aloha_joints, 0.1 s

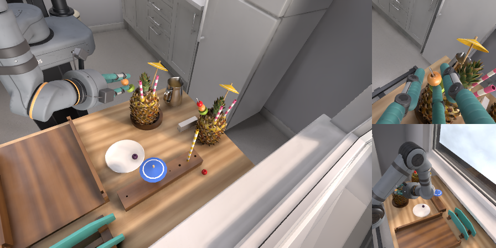R joints 38 -36 40 129 41 81 -77, 382 145 196, -31 84 -44, 26 53 81, 32. Torso joints 775. Base. Camera 855 -128 638, -35 54 -77, 71 69 15
[0.655, -0.629, 0.700, 2.251, 0.708, 1.406, -1.342, 0.25, 0.775, 0.000, 0.000, 0.000]

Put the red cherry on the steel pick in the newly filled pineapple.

[0.655, -0.629, 0.700, 2.251, 0.707, 1.407, -1.342, 0.31, 0.775, 0.000, 0.000, 0.000]
